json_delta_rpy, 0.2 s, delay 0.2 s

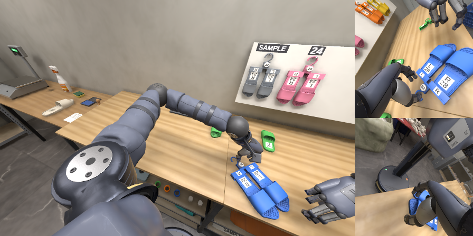R 500 -155 77, 3 10 -99, -94 33 0, 61, tips 15 8 124, 23 85 125, 6 85 125, -10 40 66, -21 39 60. L 518 77 66, 0 4 -100, -82 58 2, 38, tips 15 -20 124, 24 -74 125, 6 -74 125, -10 -40 66, -21 -39 60. Base. Head 48 40. Camera 107 63 537, 51 57 -64, 74 -67 0

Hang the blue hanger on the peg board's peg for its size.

{"left": {"position": {"x": -0.7, "y": 0.9, "z": -0.8}, "rotation": {"roll": 0.2, "pitch": -0.4, "yaw": 3.8}}}
